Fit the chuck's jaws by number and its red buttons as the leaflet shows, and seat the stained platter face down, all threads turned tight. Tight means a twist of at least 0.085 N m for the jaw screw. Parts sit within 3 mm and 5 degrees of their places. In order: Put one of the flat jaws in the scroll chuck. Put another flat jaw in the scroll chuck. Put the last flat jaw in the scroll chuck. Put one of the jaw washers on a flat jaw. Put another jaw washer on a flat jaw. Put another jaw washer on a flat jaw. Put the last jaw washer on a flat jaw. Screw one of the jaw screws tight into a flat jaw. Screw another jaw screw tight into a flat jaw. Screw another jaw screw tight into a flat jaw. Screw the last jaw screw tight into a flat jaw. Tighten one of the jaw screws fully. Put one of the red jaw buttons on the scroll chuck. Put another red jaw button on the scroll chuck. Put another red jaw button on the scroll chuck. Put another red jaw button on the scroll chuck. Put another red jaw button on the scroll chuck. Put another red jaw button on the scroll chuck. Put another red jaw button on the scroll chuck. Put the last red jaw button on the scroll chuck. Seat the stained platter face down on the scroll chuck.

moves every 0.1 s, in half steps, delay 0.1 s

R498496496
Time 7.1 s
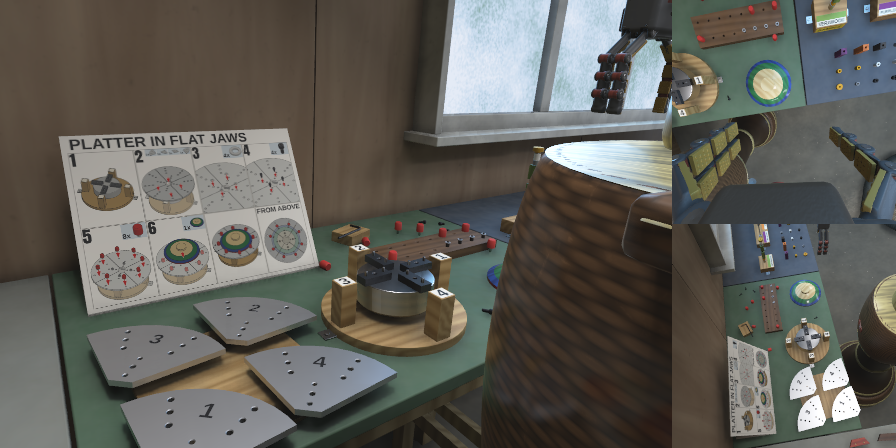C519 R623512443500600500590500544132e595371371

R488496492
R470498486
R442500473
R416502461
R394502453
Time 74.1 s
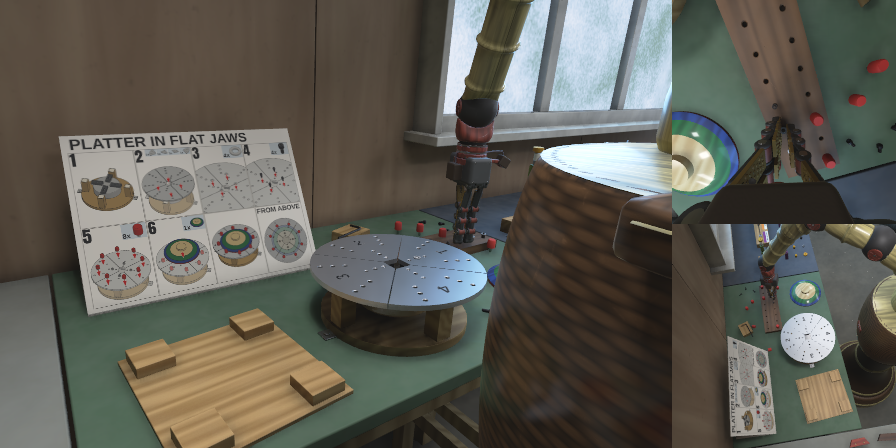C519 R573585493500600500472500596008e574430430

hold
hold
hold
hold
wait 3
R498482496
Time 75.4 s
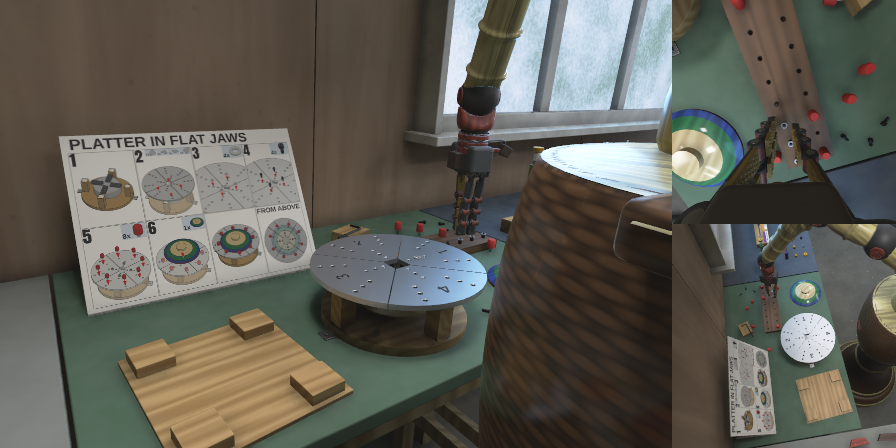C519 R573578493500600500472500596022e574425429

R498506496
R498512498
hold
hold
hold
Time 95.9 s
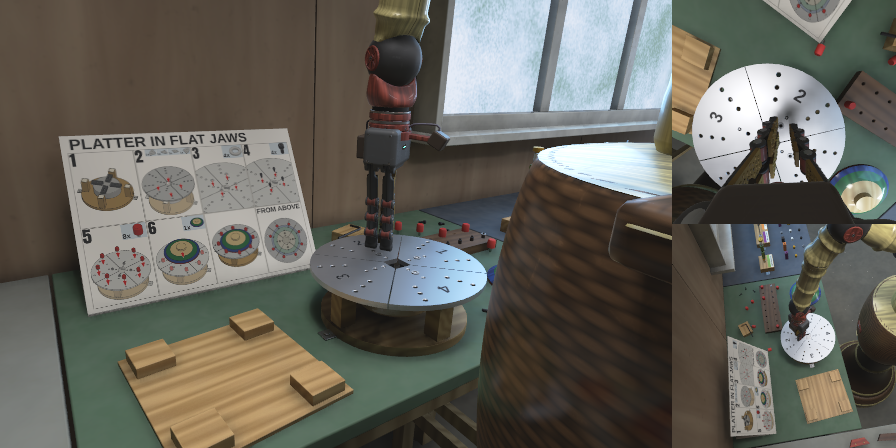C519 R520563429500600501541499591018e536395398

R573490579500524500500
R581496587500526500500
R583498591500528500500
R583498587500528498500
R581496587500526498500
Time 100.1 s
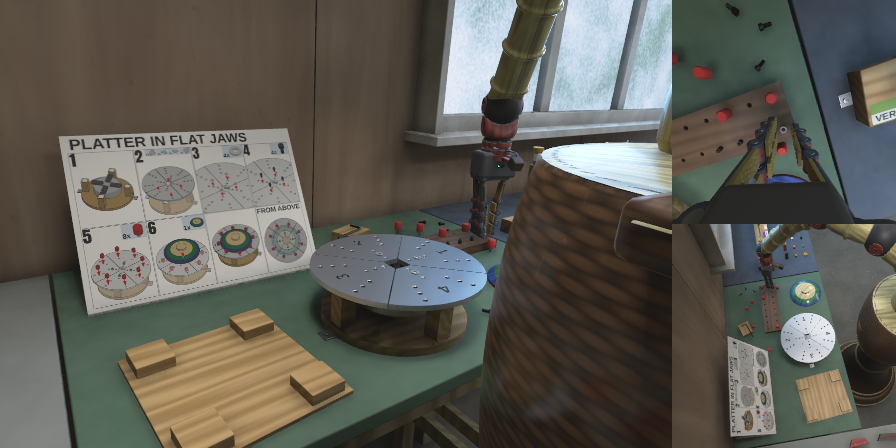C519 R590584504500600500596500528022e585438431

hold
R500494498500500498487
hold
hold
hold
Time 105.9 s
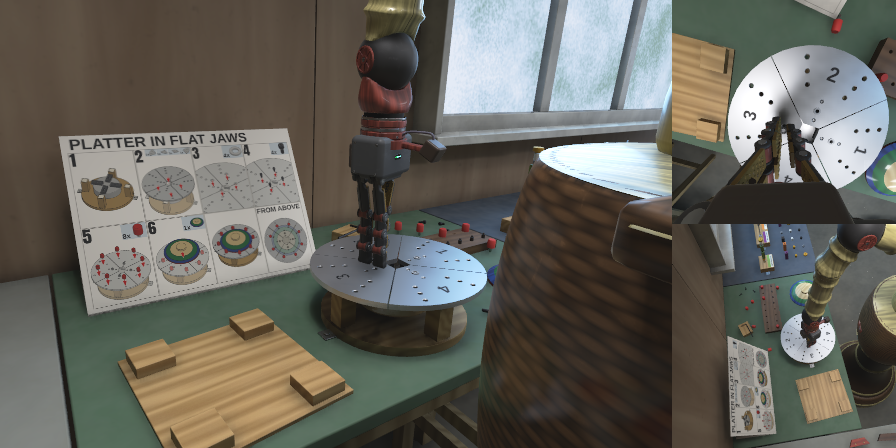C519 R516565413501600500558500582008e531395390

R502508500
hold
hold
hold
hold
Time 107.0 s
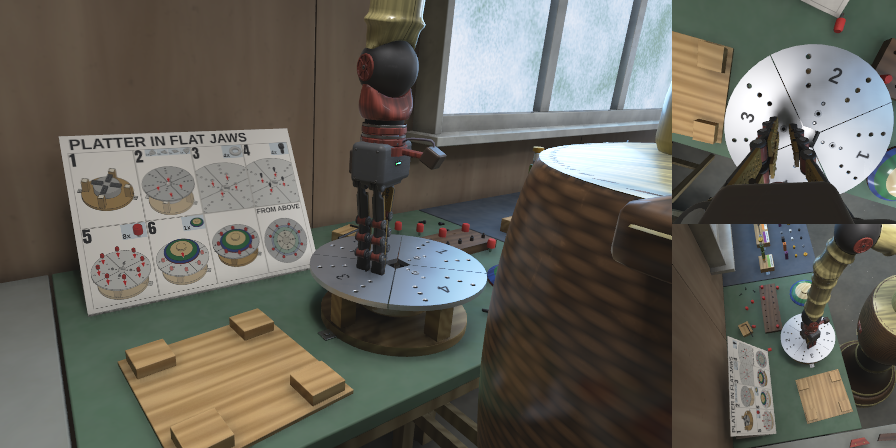C519 R516567413500600500557500582017e531397392

hold
hold
R504482500502508500500
R508466500502520500500
R522462500502548502500
R538474500500574504500
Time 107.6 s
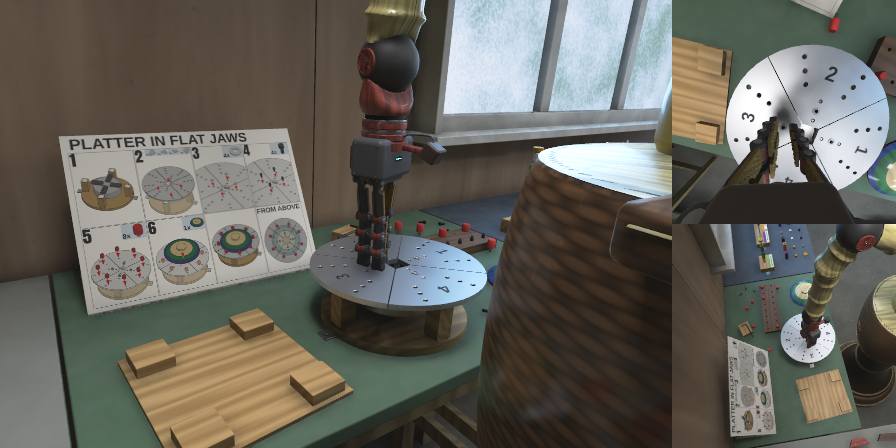C519 R516565413500600501562499579017e532394390

R550488503500588506500
R554494507502590506500
R556496505502590506500
R556498503502590506500
R558498503500590506500
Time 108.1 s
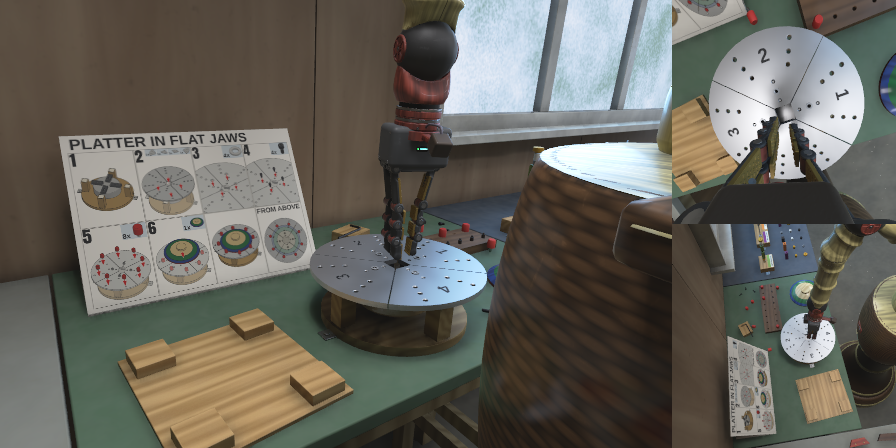C519 R527562414496600503598503519017e541390391

R560498503500590508500
R560498503498590508500
R558498503498590508500
R558498503498590508500
R556498505498590510500
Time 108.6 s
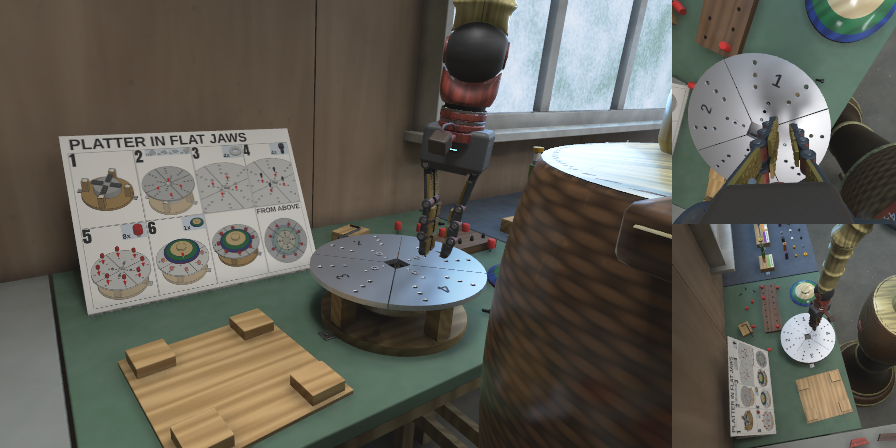C519 R541561415493600506582509444017e555391387

R556498503498588510500
R556498503496588510500
R556498503496588510500
R556498505494590512500
R556498505494590512500
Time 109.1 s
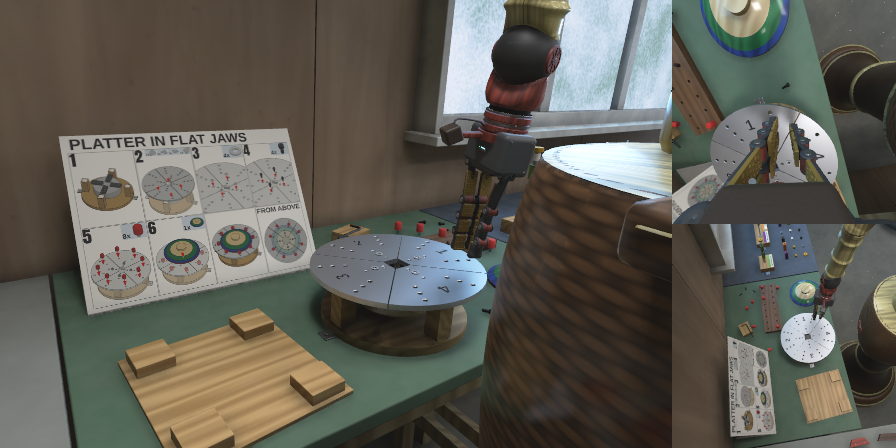C519 R555561416489599510518511402017e567392382

R556498503494588512500
R554502503494588512500
R548508503494586512500
R532526502496574510500
R514544502496556508500
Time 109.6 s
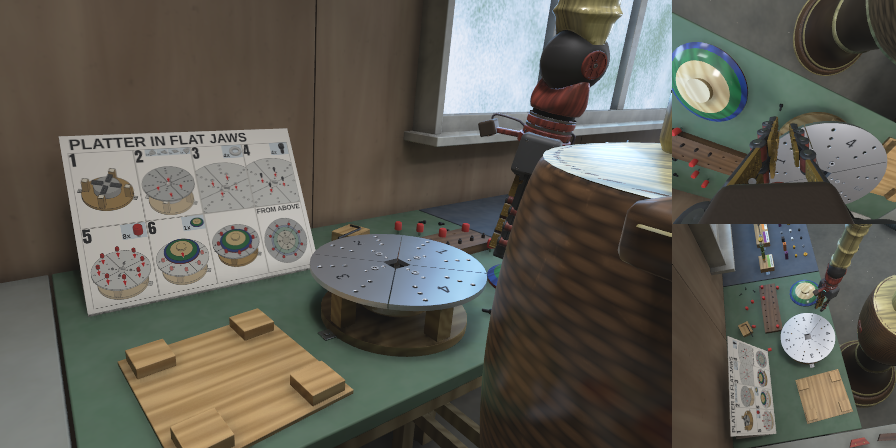C519 R569562418486598513444503417017e578394381

R500560504498530504500
R492564508500512502500
R490566508
R490562508
R494550504
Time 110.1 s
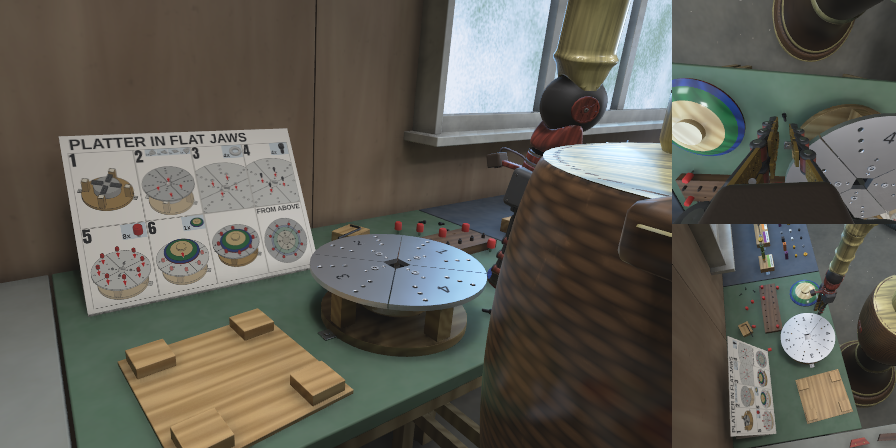C519 R570577420486598515424499436017e579408384

R496534502
R498516500
hold
hold
hold
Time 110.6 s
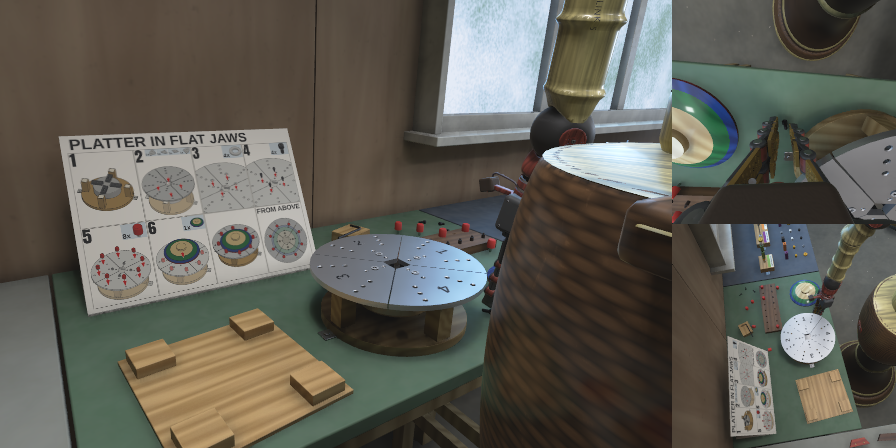C519 R569585421486598515424499435017e578417384

hold
hold
hold
R498496498
hold
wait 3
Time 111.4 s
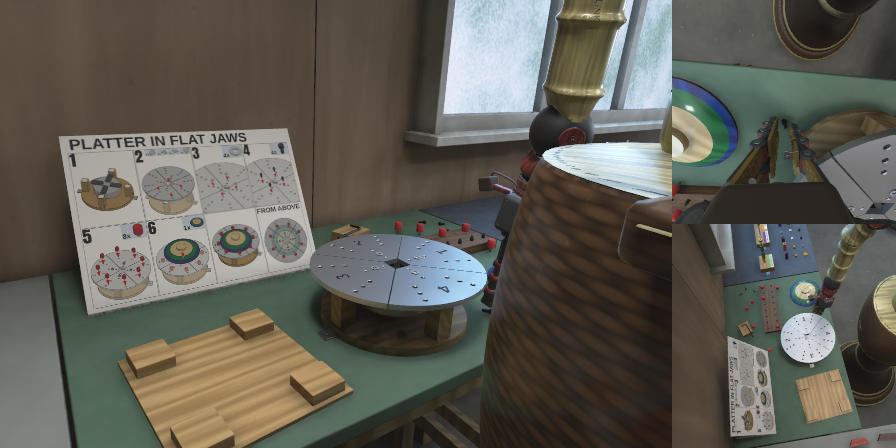C519 R568585421486598515424499435017e578416384

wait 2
R498510496500488500500
R498522496500480498500
R498526496500482498500
R498518500502490500500
hold
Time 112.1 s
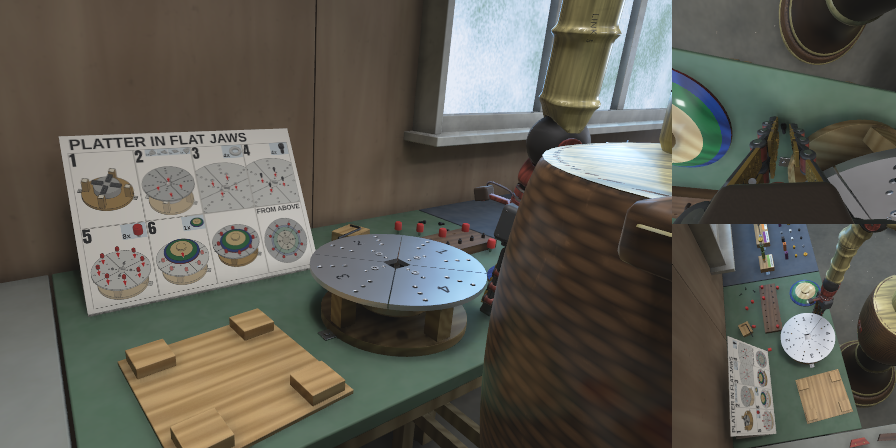C519 R568590421485598514431500428017e578420386

hold
hold
R500502496500500500492
hold
hold
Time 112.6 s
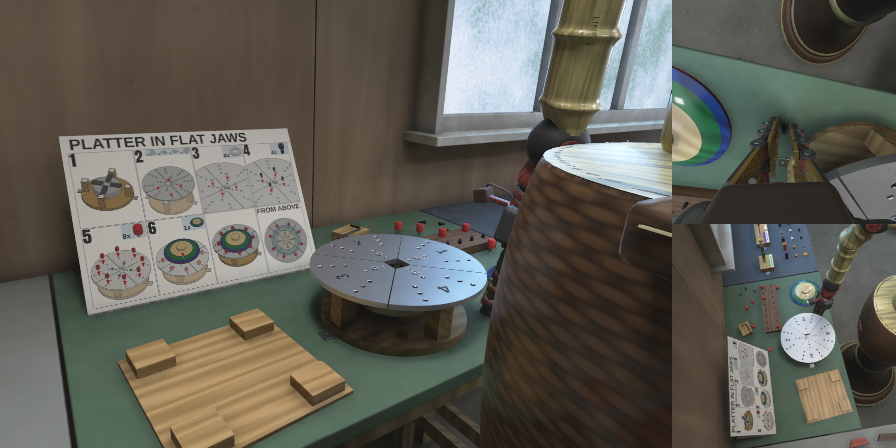C519 R568590421486598514432501427017e578421385

hold
hold
hold
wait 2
R502482492
R504458490
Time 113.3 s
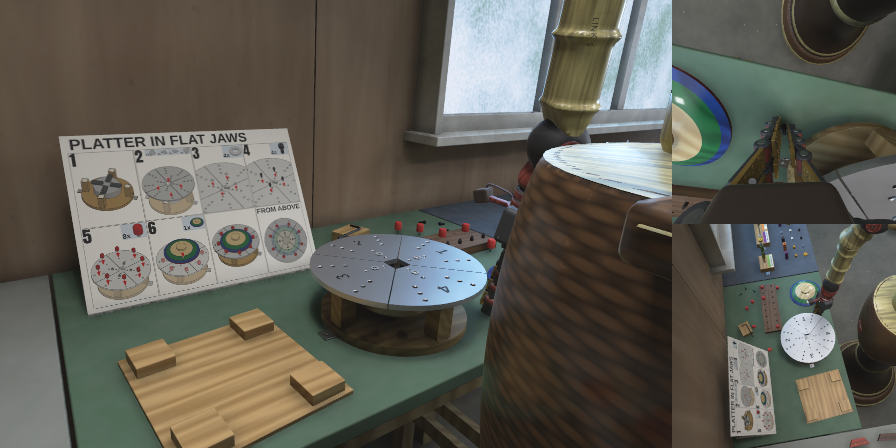C519 R568590421485598514432501427010e578421385

R510426490
R512406486500498500500
R510400490500482496500
R502410500498460492500
R492434518498438486500
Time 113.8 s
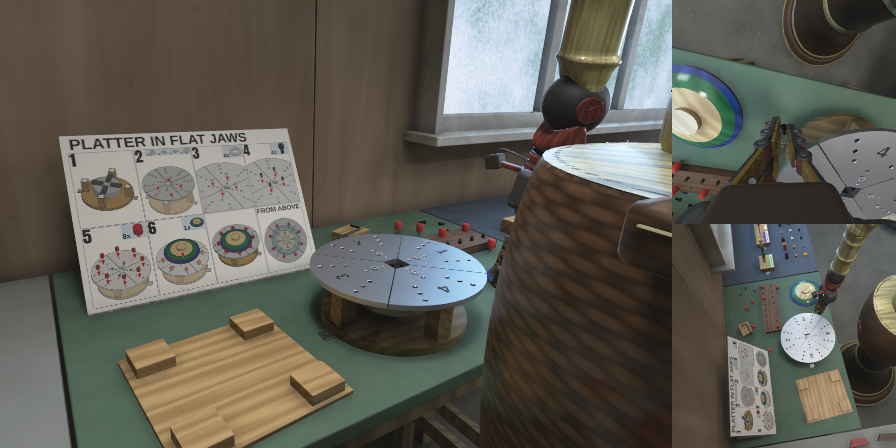C519 R570573419486598514435502424010e579404381

R482460534498424484500
R476482542496420486500
R474492544496424488500
R476498542496430490500e467502570
R476498542498434490500
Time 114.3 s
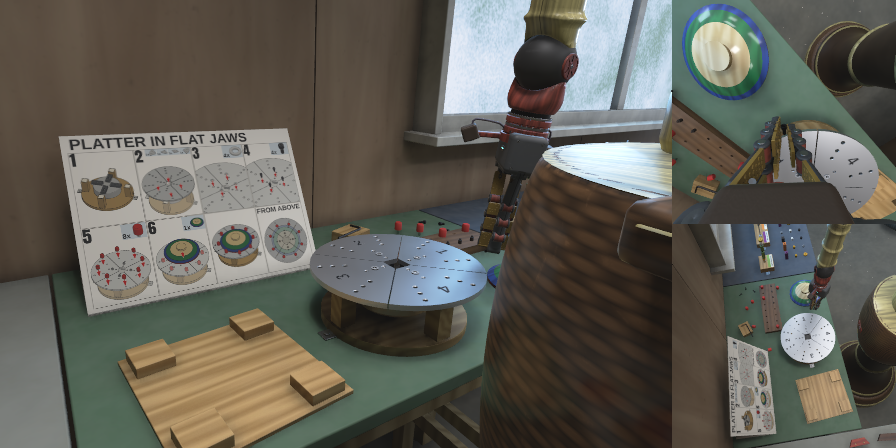C519 R566563427491599506489505401010e573393399

R478496540498434490500
R476498538498434492500
R476498540498438492500
R482504532498454494500
R492510516500476496500
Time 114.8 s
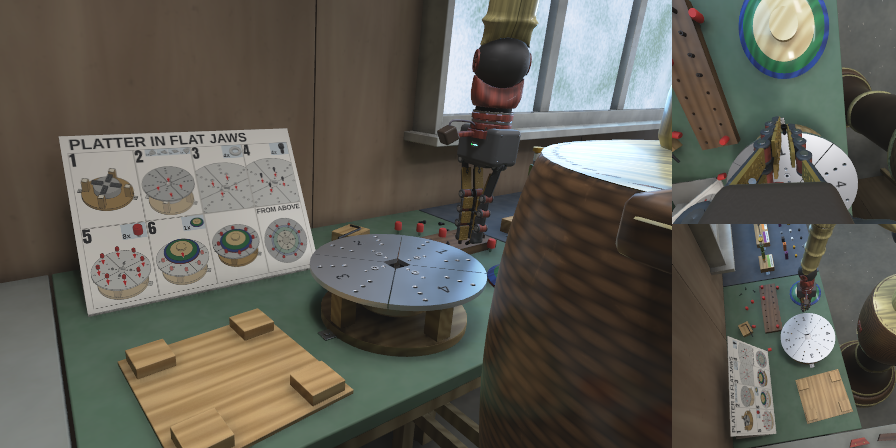C519 R560564438498600500544501410010e566394407

R498510502500492498500
R500502498
hold
hold
hold
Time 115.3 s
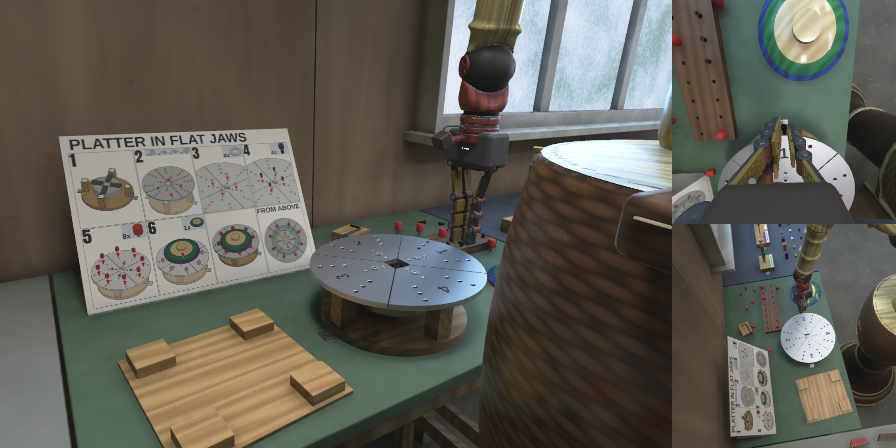C519 R558566440500600499554499416010e564396409

hold
hold
R500502498
R498506498502498500500
R498508500
R496506500
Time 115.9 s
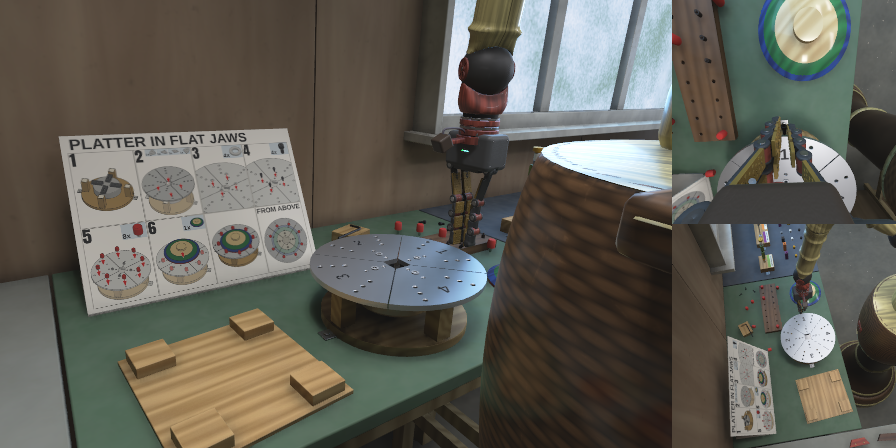C519 R558567440500600500554500416010e563397410

R496504496
R494500494
R494494494
R496492494
R496488494
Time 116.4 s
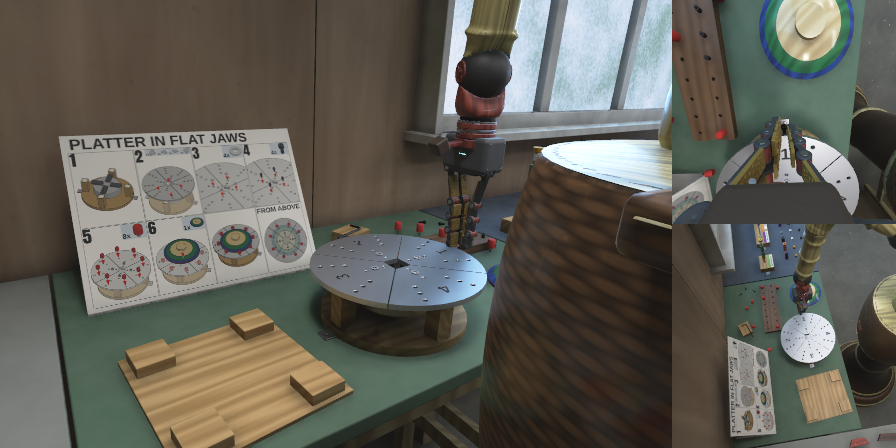C519 R557567440500600500554500416010e562398410

R494488494
R492488494
R492490492
R492492492
R492496492
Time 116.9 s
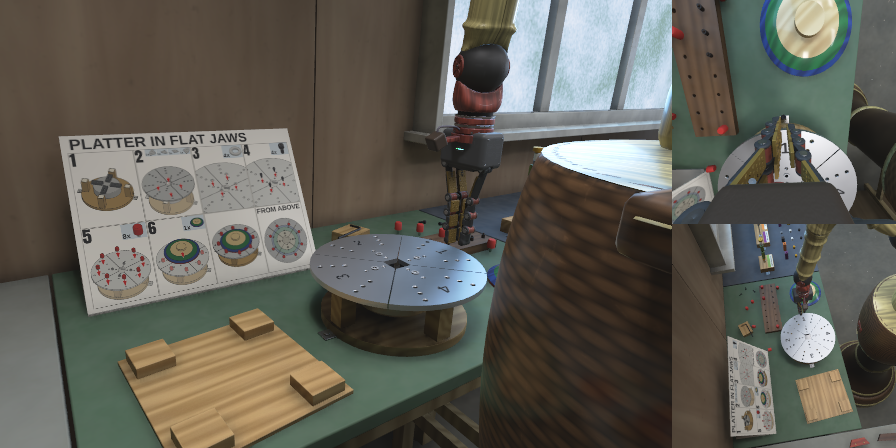C519 R555565439500600500554500416008e561396408

R494498494
R496498494
hold
hold
hold
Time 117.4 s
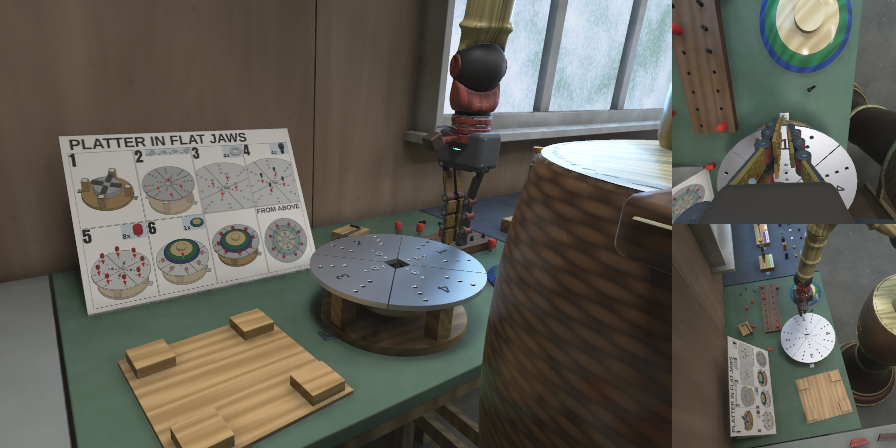C519 R554565438500600500554500416008e560396408

R502496498500498500510
R504486496500492500500
R508476496500482498500
R520478492498456498500
R532488488494430496500
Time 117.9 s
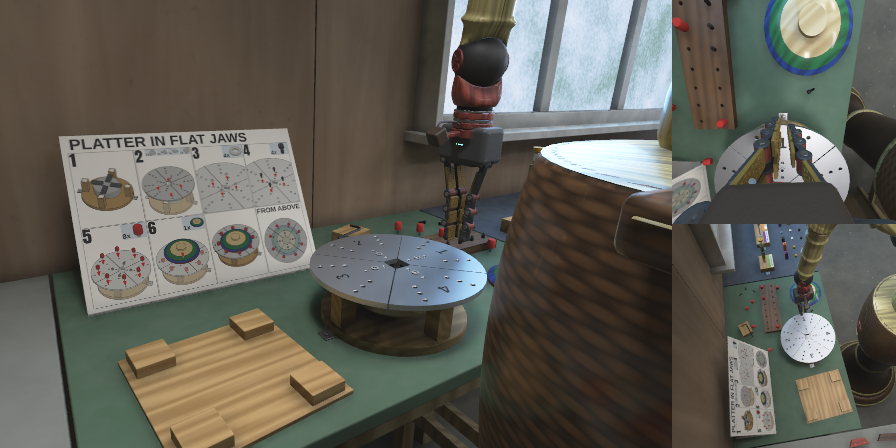C519 R555563437501600500561499421013e561394407

R538496488494416494500
R538498488494414494500
R536502488494414494500
R532506488492414494500
R526514490492414496500
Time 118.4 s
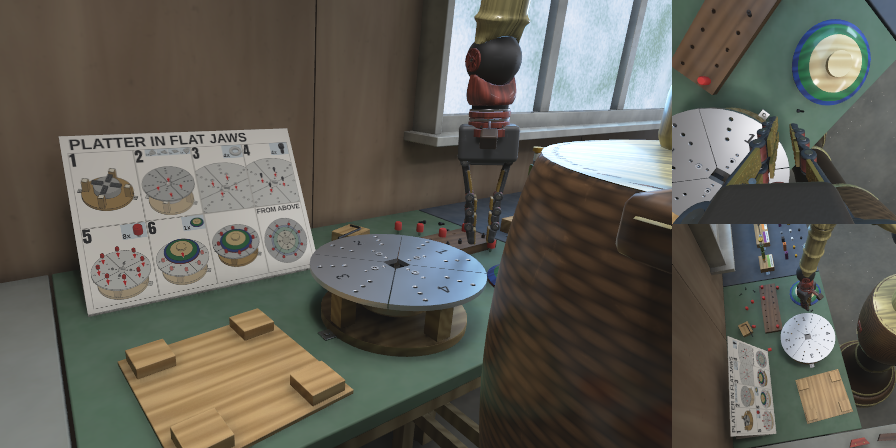C519 R564563435506600497598493481018e564393406

R522522492490414496500
R518528492488414496500
R514532494488414496500
R512534494488416496500
R512534492486416496500
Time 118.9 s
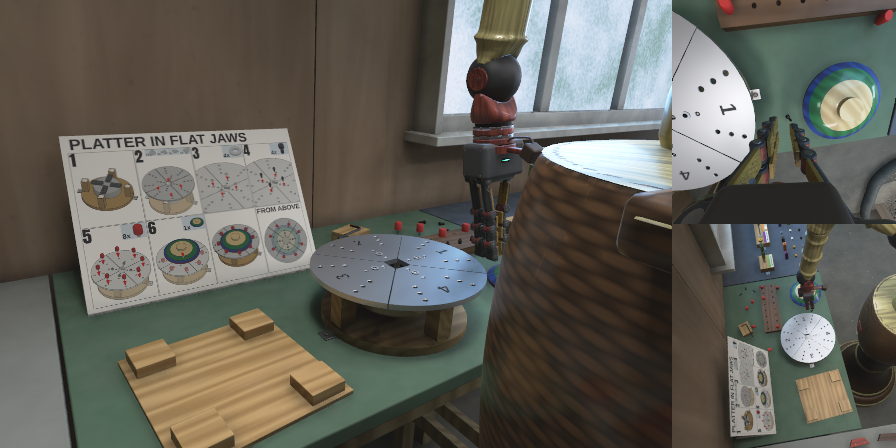C519 R569570434513599495584492554018e564399411

R512534492486416498500
R512534496486420498500
R512542494490442498500
R512544494494466498500
R510540494498486500500
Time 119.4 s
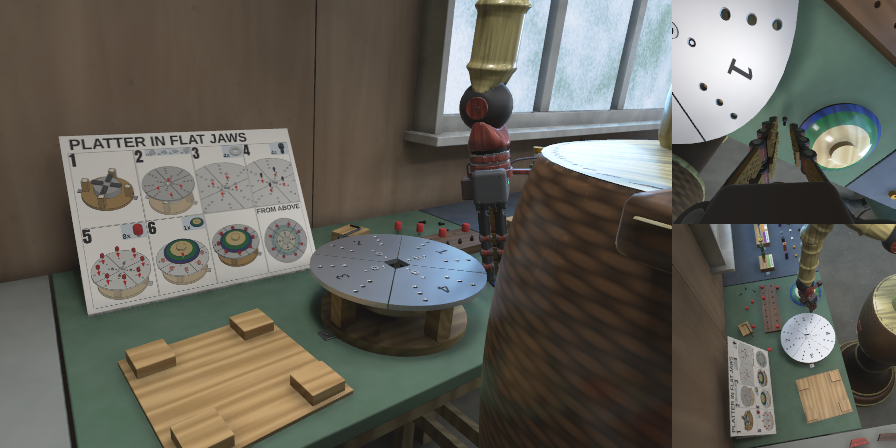C519 R572580432519598493536500593018e563408417

R508528494500494500500
R502514496
R500504496
hold
hold
